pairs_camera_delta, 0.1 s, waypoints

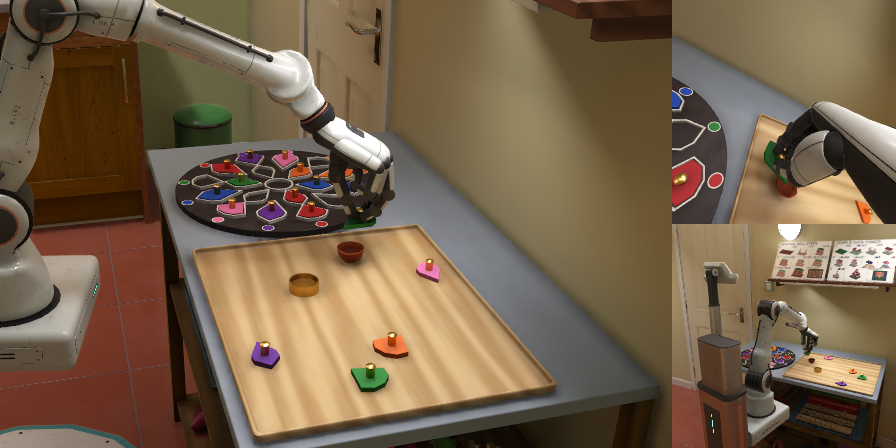R 43 -28 1685, -3 90 44, 100 1 4, 3, tips 21 54 176, 34 79 178, 8 78 177, -14 61 80, -31 59 72. Base. Camera 789, 2 -90 -43

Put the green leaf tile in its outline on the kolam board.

position x=-3 y=-6 z=+12 rotation rx=-0.6 ry=+5.1 rz=+2.3 grip=-3 thumb thumb_x=+0 thumb_y=+6 thumb_z=-2 index index_x=-1 index_y=-4 index_z=-1 middle middle_x=+0 middle_y=-3 middle_z=-1 ring ring_x=+0 ring_y=+0 ring_z=+0 little little_x=+1 little_y=-1 little_z=+0 | base forward=+0 left=+0 turn_left=+0.0
